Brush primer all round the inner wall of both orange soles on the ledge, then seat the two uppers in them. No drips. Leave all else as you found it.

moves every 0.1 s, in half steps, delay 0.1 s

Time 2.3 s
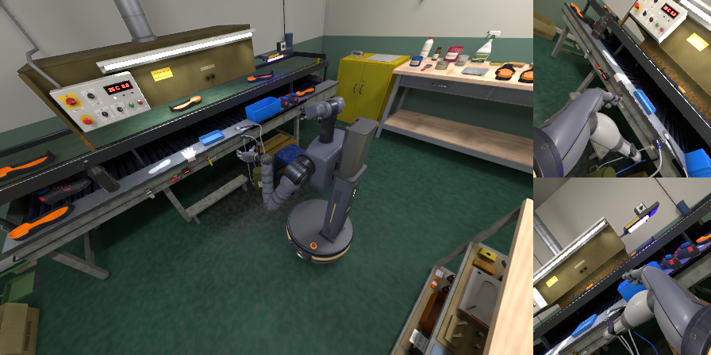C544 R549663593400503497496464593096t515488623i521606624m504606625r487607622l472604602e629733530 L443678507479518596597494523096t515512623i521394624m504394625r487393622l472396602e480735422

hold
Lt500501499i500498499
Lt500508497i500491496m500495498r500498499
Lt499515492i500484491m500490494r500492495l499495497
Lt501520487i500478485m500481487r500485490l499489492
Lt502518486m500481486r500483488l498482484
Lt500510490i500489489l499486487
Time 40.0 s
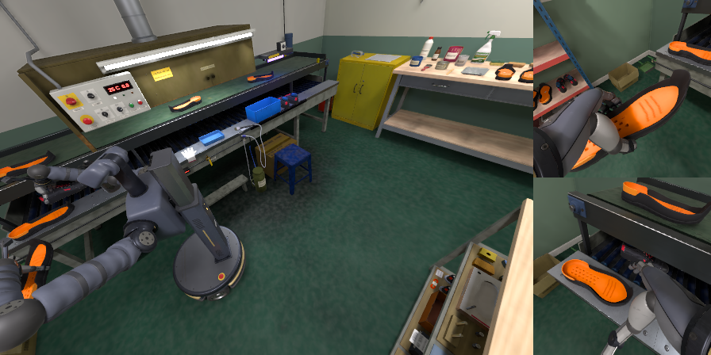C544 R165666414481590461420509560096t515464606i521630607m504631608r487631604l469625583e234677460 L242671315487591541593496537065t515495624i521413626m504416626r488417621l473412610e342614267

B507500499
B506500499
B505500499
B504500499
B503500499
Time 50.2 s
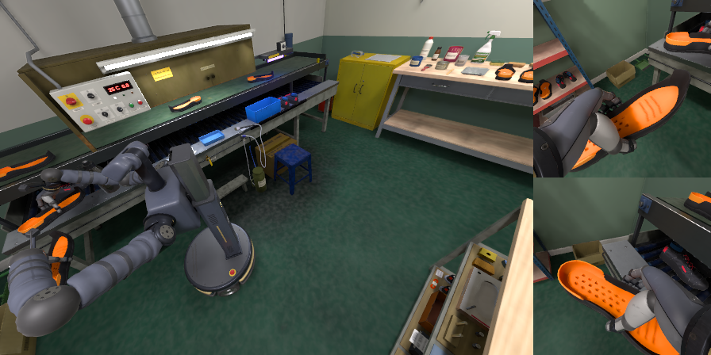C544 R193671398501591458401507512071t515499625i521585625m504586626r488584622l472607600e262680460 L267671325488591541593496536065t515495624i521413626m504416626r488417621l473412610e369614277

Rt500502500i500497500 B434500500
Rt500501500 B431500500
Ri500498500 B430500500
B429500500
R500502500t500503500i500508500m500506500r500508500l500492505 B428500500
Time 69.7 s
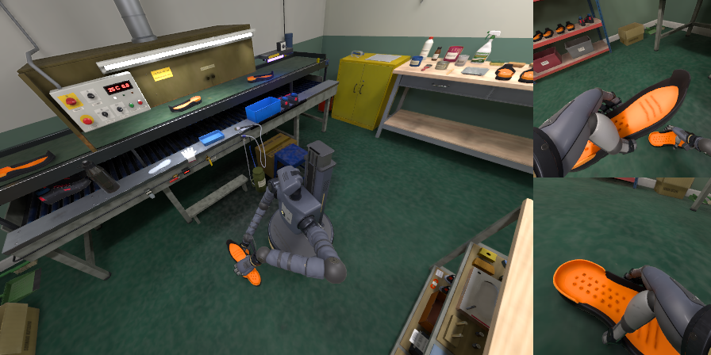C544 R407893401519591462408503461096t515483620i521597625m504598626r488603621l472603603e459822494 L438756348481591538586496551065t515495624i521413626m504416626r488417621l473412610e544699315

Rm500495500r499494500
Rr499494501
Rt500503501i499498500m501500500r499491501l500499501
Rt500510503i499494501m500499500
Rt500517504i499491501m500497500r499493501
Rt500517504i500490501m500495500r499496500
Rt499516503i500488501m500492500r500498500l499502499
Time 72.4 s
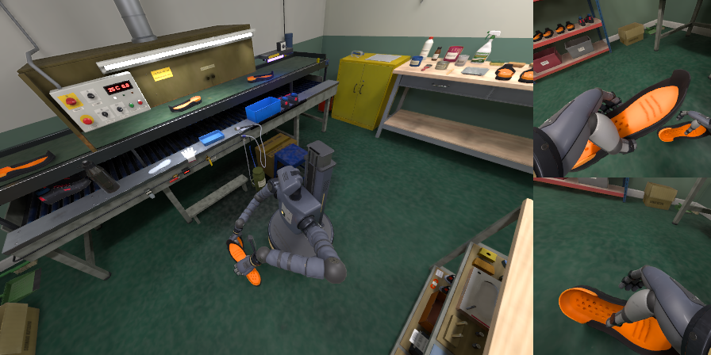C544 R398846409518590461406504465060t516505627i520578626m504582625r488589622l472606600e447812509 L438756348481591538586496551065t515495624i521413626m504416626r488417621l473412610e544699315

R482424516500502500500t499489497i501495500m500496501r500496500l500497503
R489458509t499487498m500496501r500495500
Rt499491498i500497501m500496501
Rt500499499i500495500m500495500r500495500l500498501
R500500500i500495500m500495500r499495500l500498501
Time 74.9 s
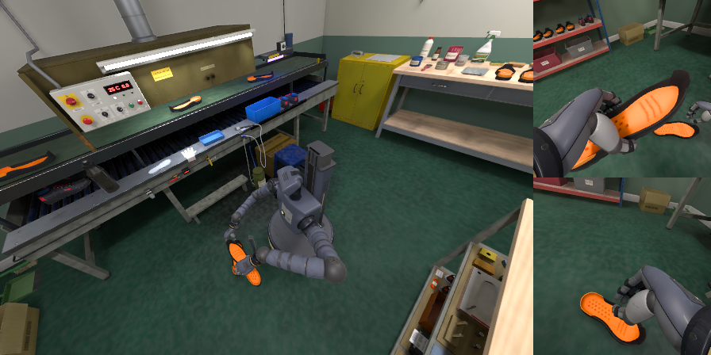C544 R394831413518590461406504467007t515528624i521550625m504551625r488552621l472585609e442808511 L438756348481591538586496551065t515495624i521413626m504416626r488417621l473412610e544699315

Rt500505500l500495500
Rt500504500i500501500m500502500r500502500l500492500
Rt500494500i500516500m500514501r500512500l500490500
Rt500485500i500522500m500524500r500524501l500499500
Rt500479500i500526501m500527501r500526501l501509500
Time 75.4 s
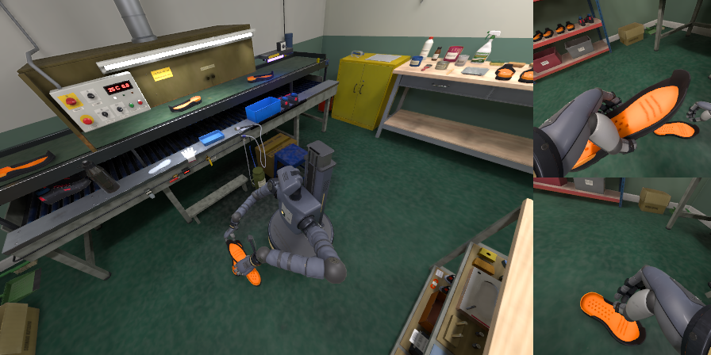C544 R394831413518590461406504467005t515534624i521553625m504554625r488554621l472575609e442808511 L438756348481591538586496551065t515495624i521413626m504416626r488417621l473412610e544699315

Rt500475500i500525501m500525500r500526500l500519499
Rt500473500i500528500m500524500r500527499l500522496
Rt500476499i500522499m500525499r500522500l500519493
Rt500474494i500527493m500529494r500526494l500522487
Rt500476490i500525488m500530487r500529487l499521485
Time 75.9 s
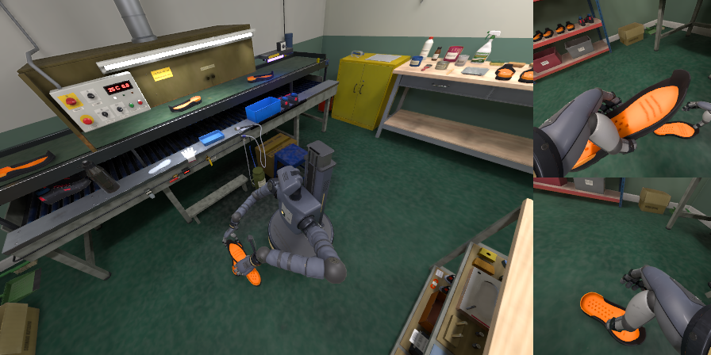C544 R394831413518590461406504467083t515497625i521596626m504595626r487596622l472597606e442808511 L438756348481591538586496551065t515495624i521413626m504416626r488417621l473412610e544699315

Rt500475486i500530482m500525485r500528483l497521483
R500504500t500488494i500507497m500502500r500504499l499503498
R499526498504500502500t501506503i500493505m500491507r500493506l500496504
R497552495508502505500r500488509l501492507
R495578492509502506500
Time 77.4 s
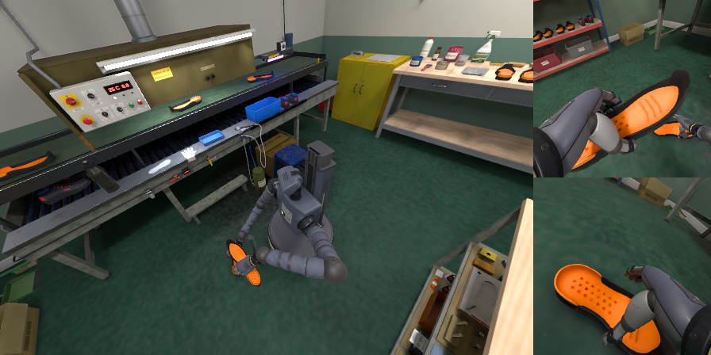C544 R391885408505598479404498471096t515481620i521613620m504613622r487614618l472610598e453820492 L438756348481591538586496551065t515495624i521413626m504416626r488417621l473412610e544699315

R502546489
R502536492
R501528494
R501516497
hold
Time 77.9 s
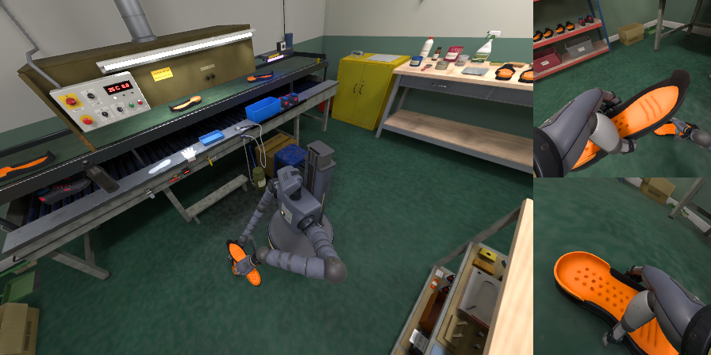C544 R391895406504598480405498470096t515481620i521613620m504613622r487614618l472610598e455821486 L438756348481591538586496551065t515495624i521413626m504416626r488417621l473412610e544699315

hold
hold
Rt500506503i500495503m500495503r500495503l500492505
hold
Rt500506503i500495503m500494503r500495503
Rt500501500i500494503m500493502r500495502l500502499
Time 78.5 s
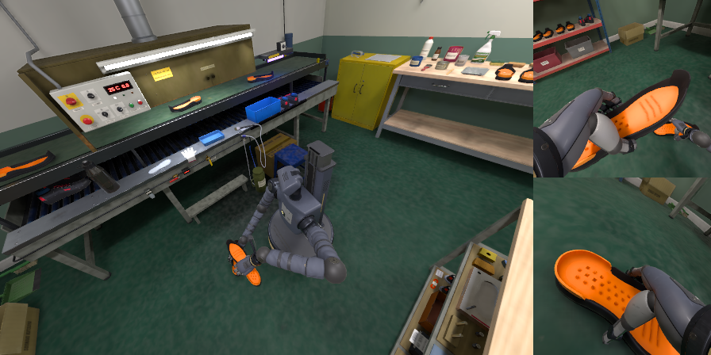C544 R391895406504598479405498470096t515483621i521609623m504610624r488610620l472604602e455821487 L438756348481591538586496551065t515495624i521413626m504416626r488417621l473412610e544699315

Ri500498501m500493501r500495501
Ri500499500r500495500
Rr500495500
Rr500495500
Rr500494500
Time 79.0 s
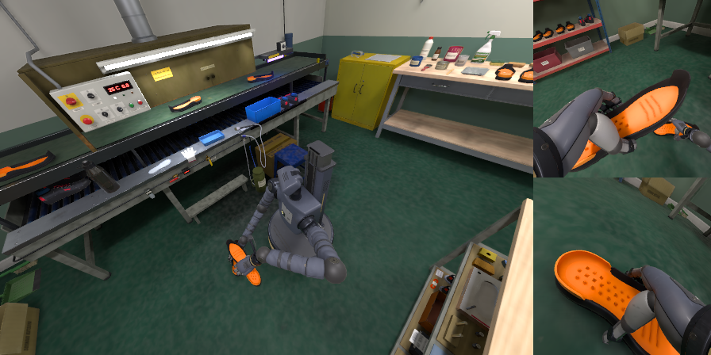C544 R391895406504598479405497470096t515483621i521608623m504606625r488600621l472607601e455821487 L438756348481591538586496551065t515495624i521413626m504416626r488417621l473412610e544699315

Ri500501500r500495500
Rt500505501i500499500m500501500r500503500l500498501
Rt500511503i500495501m500499500
Rt500517504i499492502m500497501
Rt500515504m500496501l500501499
Rm500495501r500499501
Rt500511502i500494502r500499500
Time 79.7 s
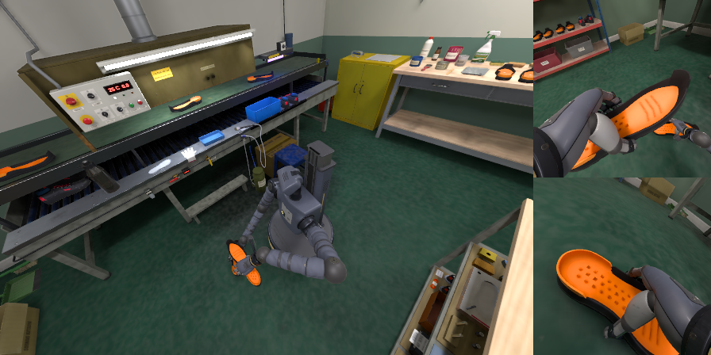C544 R391895406504598479404498471096t515491623i521605624m504607625r488603621l472605601e455821487 L438756348481591538586496551065t515495624i521413626m504416626r488417621l473412610e544699315

Rm500495501
Rt500512503i500487504m500489501r500498500
Rt500514504i500486504r500497501
Rt500517503i500485503m500488500
R503502501t501519503m500495500
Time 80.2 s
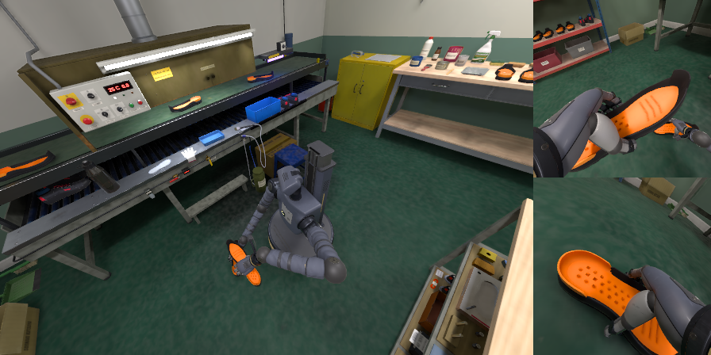C544 R391895406504598479404498470094t515491624i521602625m504599625r488600622l472606601e455821487 L438756348481591538586496551065t515495624i521413626m504416626r488417621l473412610e544699315

R501500502
hold
R500500500m499495501
hold
hold
Ri499490501m500495500
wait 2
Ri500491501m500495500
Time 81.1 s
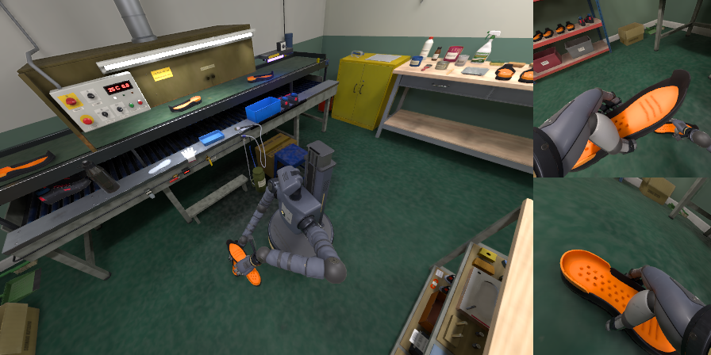C544 R391895406504598480405498470081t515501626i521596626m504596625r488599622l472606601e455821487 L438756348481591538586496551065t515495624i521413626m504416626r488417621l473412610e544699315

hold
R500496500
R500492500
R500486500t501510500i500491501
R499480498
R499478498
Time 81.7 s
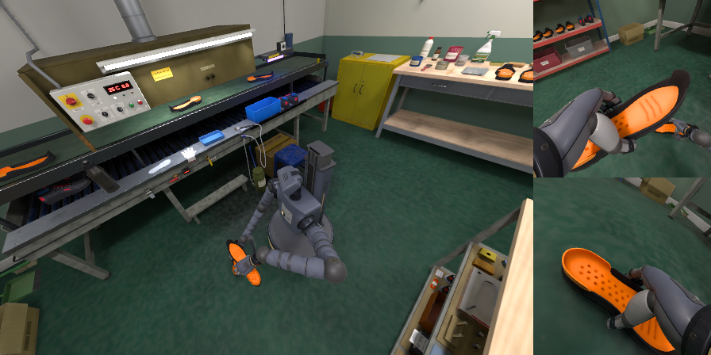C544 R392893406504598480404498471076t515503626i521594626m504594625r488599622l472606601e455821488 L438756348481591538586496551065t515495624i521413626m504416626r488417621l473412610e544699315

R498476501t500510500i500491501m499496500
R498476501
R499482498t501510500m500496500
R499488498t501511500i499492500
Ri499491500
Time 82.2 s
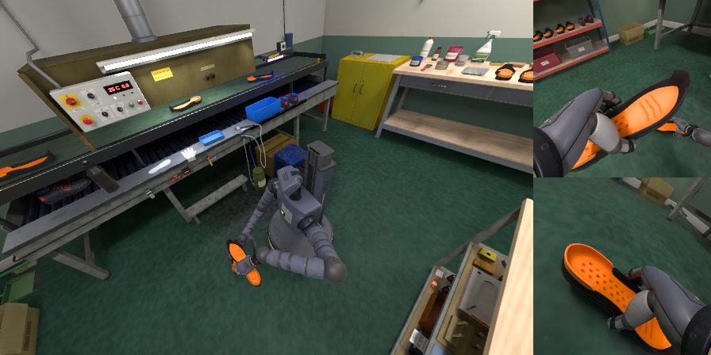C544 R391888406504598480404498471073t515504625i521593626m504592625r488599622l472606601e454821489 L438756348481591538586496551065t515495624i521413626m504416626r488417621l473412610e544699315

R500496500t501511500m500496500
hold
Rt501512499i500491500m500496500
hold
hold
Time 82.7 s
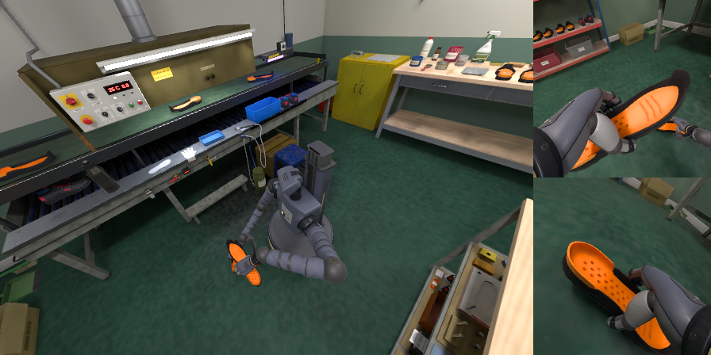C544 R391888406504598479404498470070t515505625i521591626m504590626r488599622l472606601e454821490 L438756348481591538586496551065t515495624i521413626m504416626r488417621l473412610e544699315

R500486500t500514500i500489500m500495500e492496505
R500474500e490494511
R498464501t500514499i500489500m500494500
R500458500
R500456500
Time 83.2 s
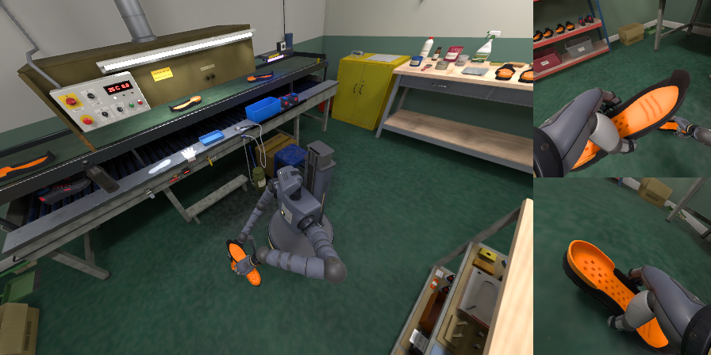C544 R391882406504598479404498471067t515506625i521589626m504588626r488599622l472606601e453820492 L438756348481591538586496551065t515495624i521413626m504416626r488417621l473412610e544699315

R500456500
R500454500
R500454500t502515499i499488499m500494499
R500462500
R500472500
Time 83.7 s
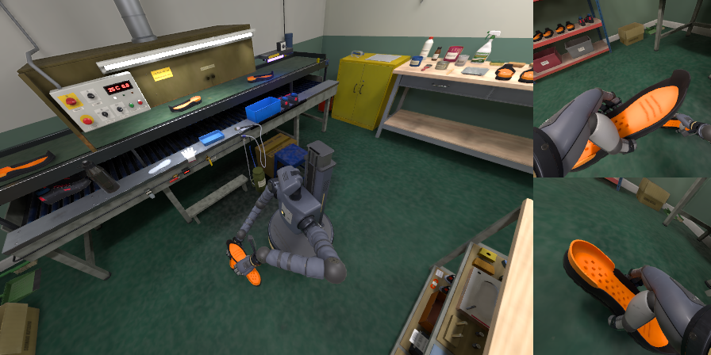C544 R391870406504598479404498471064t515507624i521587625m504586626r488599622l472606601e451819495 L438756348481591538586496551065t515495624i521413626m504416626r488417621l473412610e544699315

R499484498
hold
Rt501516499i500490500m500496500
hold
hold
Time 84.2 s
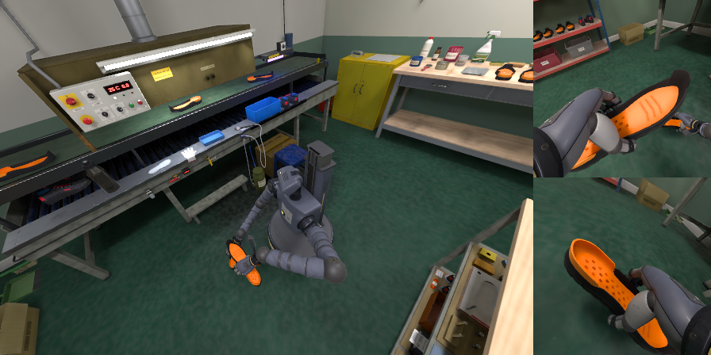C544 R391868406504598479404498470063t515508624i521587625m504586626r488599622l472606601e451818495 L438756348481591538586496551065t515495624i521413626m504416626r488417621l473412610e544699315

R497476502
R493452507
R488430508500498500500e472482515
R487420509e467476516
R487416509500496500500
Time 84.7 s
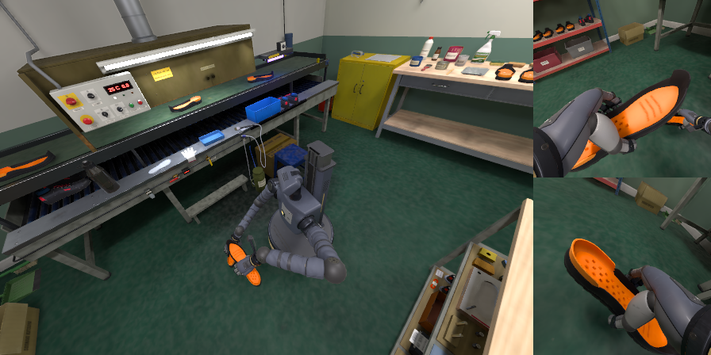C544 R389855407504598479405498470063t515509624i521587625m504586626r488599622l472606601e446815498 L438756348481591538586496551065t515495624i521413626m504416626r488417621l473412610e544699315

R486416511
R486416511502498499500
R485414510502496499500
R487414509500496500500
R486414511
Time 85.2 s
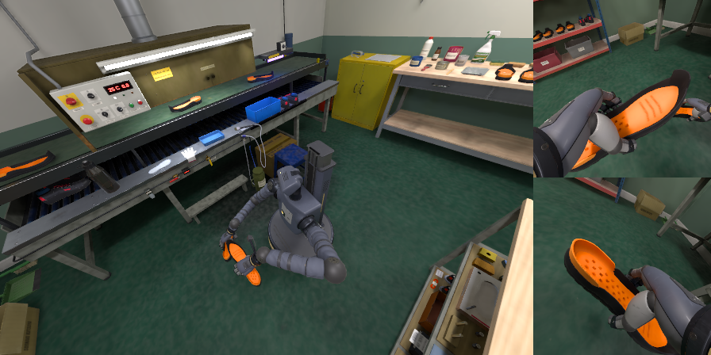C544 R386834410505598480406498467063t515509624i521587625m504586626r488599622l472606601e439810499 L438756348482591538586496551065t515495624i521413626m504416626r488417621l473412610e544698315

R486414511500498500500
R485414510500496500500
R485416510e462464496
R487416509500498500500
R488416510500496500500
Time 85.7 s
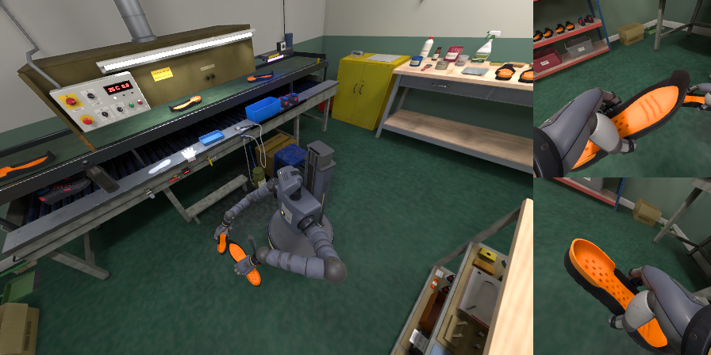C544 R382811413505598480406498465063t515509624i521587625m504586626r488599622l472606601e430802498 L438756348482591538586496551065t515495624i521413626m504416626r488417621l473412610e544699315

R486414511
R485414510500498500500
R487414509500498500500
R488414510500496500500
R486416511
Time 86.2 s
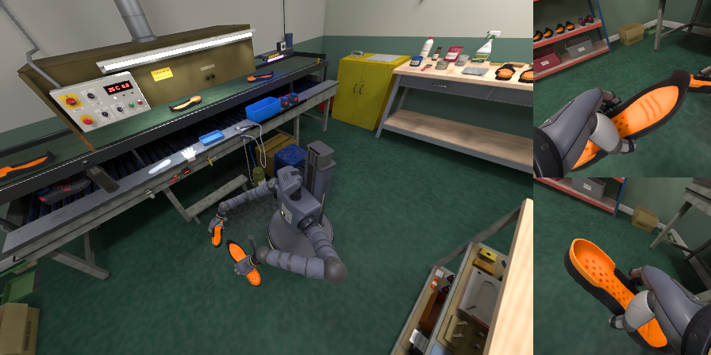C544 R378788415506598480407498462063t515509624i521587625m504586626r488599622l472606601e422792495 L438756348481591538586496551065t515495624i521413626m504416626r488417621l473412610e544699315

R485416510500498500500
R487414509500496500500
R488414510e472440489
R488418510500498500500e473430506
R489428509500498500500e477432512
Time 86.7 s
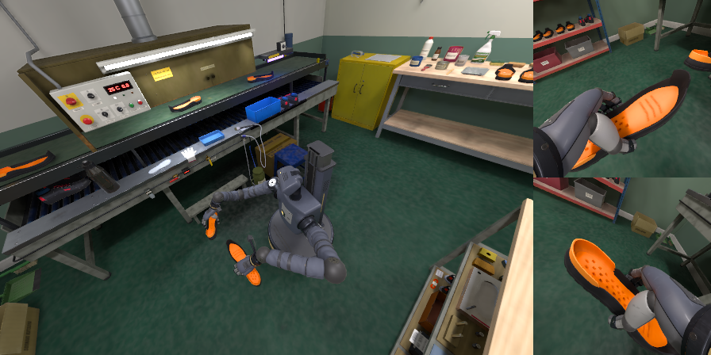C544 R374765418507598480409498460063t515509624i521587625m504586626r488599622l472606601e414778490 L438756348481591538586496551065t515495624i521413626m504416626r488417621l473412610e544699315

R491444508e484444512
R495470503e493468507
R498490501
R500498500
hold
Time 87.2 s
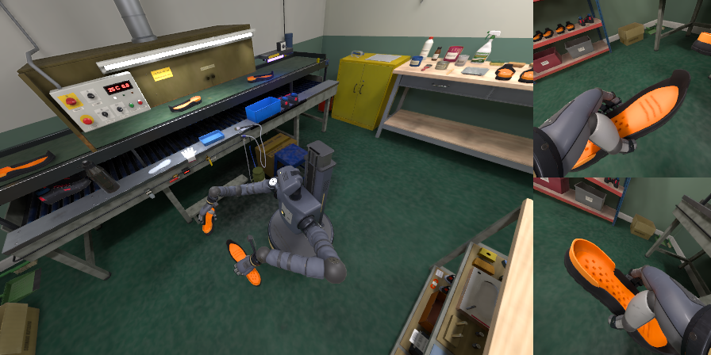C544 R373756419507598480409498459063t515509624i521587625m504586626r488599622l472606601e410766493 L438756348481591538586496551065t515495624i521413626m504416626r488417621l473412610e544698315

hold
R500494500 L500494500
R500486500e500488500 L500488500e500490500
R500478500e500478500 L500478500e500480500
R501472502e500472500 L503472501e500472500
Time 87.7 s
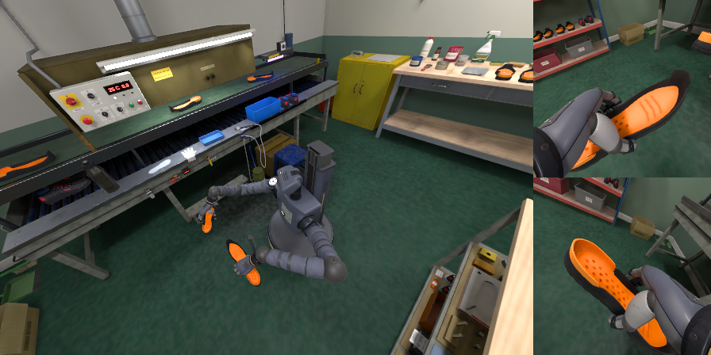C544 R373753419507598480409498459063t515509624i521587625m504586626r488599622l472606601e410764493 L438754348481591538586496551065t515495624i521413626m504416626r488417621l473412610e544696315

R501468502e500468500 L503466501e500468500
R500460500e500460500 L500460500e500462500
R500452500e499454498 L500452500e500458500
R500446500e498450497 L500448500e501456502
R503446501e498452497 L502448499e503456501
